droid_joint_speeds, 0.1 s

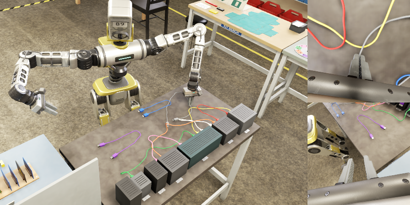R joints 78 108 -77 94 139 -94 -93, 278 -456 229, 12 69 -71, 99 -17 0, 26. L joints -26 114 -20 122 80 -34 27, 294 402 13, 10 -2 -99, -23 -97 0, 2. Torso joints 447. Base. Camera 1479 -576 1289, -66 38 -65, 45 89 8

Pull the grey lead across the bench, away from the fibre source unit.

[0.00, 0.01, -0.01, 0.00, 0.00, 0.00, -0.01, 0.77, 0.55, 0.26, -0.80, 0.20, 0.06, 0.35, -0.20, 1.00, 0.001, 0.000, 0.000, 0.00]
